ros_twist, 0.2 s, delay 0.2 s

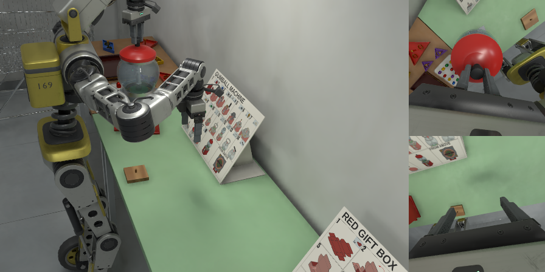R 341 -331 277, 0 0 -100, 0 -100 0, 102. L 303 176 397, 1 0 -100, -82 -58 0, 28. Base. Camera -104 -1436 1024, 34 77 -54, 93 -38 5

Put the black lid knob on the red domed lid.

right_twist: {linear: {x: 0.000, y: 0.000, z: 0.000}, angular: {x: 0.00, y: 0.00, z: 0.00}}
right_gripper: {position: 0.102}
left_twist: {linear: {x: 0.000, y: 0.000, z: 0.000}, angular: {x: 0.00, y: 0.00, z: 0.28}}
left_gripper: {position: 0.043}
cmd_vel: {linear: {x: 0.000, y: 0.000}, angular: {z: 0.00}}
